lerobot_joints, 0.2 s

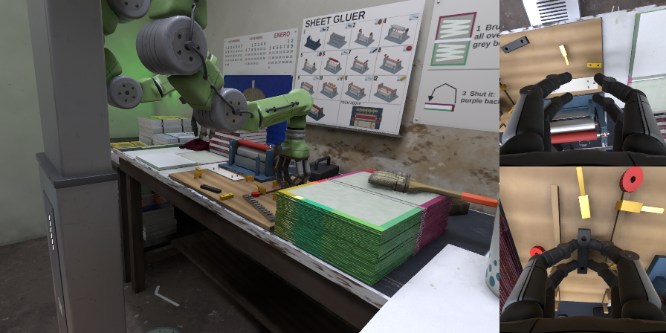R joints -7 -18 53 64 138 122 48, 457 -151 898, 1 0 -100, -11 99 -1, 12, tips 19 -12 146, 18 16 146, -18 14 146, -18 -15 146. L joints 0 -46 70 94 107 162 8, 345 203 1017, 0 0 -100, 16 99 0, 32, tips 18 24 147, 18 -24 147, -18 -24 147, -18 24 146. Torso joints 828. Base. Camera -251 -766 1185, 63 74 -25, 77 -64 5
{"right_j1.pos": -6.8, "right_j2.pos": -18.3, "right_j3.pos": 53.1, "right_j4.pos": 63.9, "right_j5.pos": 137.9, "right_j6.pos": 121.9, "right_j7.pos": 48.2, "right_grip.pos": 10, "right_thumb_x.pos": 18.5, "right_thumb_y.pos": -12.3, "right_thumb_z.pos": 146.2, "right_index_x.pos": 18.4, "right_index_y.pos": 16.2, "right_index_z.pos": 146.2, "right_middle_x.pos": -18.4, "right_middle_y.pos": 13.6, "right_middle_z.pos": 146.0, "right_ring_x.pos": -18.4, "right_ring_y.pos": -15.0, "right_ring_z.pos": 145.8, "left_j1.pos": 0.2, "left_j2.pos": -46.2, "left_j3.pos": 69.9, "left_j4.pos": 93.8, "left_j5.pos": 107.3, "left_j6.pos": 161.9, "left_j7.pos": 8.3, "left_grip.pos": 25, "left_thumb_x.pos": 18.3, "left_thumb_y.pos": 24.0, "left_thumb_z.pos": 146.5, "left_index_x.pos": 18.4, "left_index_y.pos": -24.1, "left_index_z.pos": 146.5, "left_middle_x.pos": -18.4, "left_middle_y.pos": -24.0, "left_middle_z.pos": 146.9, "left_ring_x.pos": -18.4, "left_ring_y.pos": 24.2, "left_ring_z.pos": 146.4, "t1.pos": 828.1, "forward.pos": 0.0, "left.pos": 0.0, "turn_left.pos": 0.0}

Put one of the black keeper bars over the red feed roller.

{"right_j1.pos": -10.2, "right_j2.pos": -15.8, "right_j3.pos": 57.2, "right_j4.pos": 61.9, "right_j5.pos": 133.2, "right_j6.pos": 129.4, "right_j7.pos": 47.5, "right_grip.pos": 0, "right_thumb_x.pos": 18.5, "right_thumb_y.pos": 0.6, "right_thumb_z.pos": 140.1, "right_index_x.pos": 18.4, "right_index_y.pos": -3.7, "right_index_z.pos": 138.2, "right_middle_x.pos": -18.4, "right_middle_y.pos": -5.2, "right_middle_z.pos": 137.0, "right_ring_x.pos": -18.4, "right_ring_y.pos": 3.3, "right_ring_z.pos": 138.2, "left_j1.pos": 0.3, "left_j2.pos": -46.0, "left_j3.pos": 69.9, "left_j4.pos": 93.7, "left_j5.pos": 107.3, "left_j6.pos": 161.8, "left_j7.pos": 8.2, "left_grip.pos": 25, "left_thumb_x.pos": 18.3, "left_thumb_y.pos": 24.1, "left_thumb_z.pos": 146.6, "left_index_x.pos": 18.4, "left_index_y.pos": -23.9, "left_index_z.pos": 146.5, "left_middle_x.pos": -18.4, "left_middle_y.pos": -23.8, "left_middle_z.pos": 147.0, "left_ring_x.pos": -18.4, "left_ring_y.pos": 24.8, "left_ring_z.pos": 146.7, "t1.pos": 828.1, "forward.pos": 0.0, "left.pos": 0.2, "turn_left.pos": 0.0}
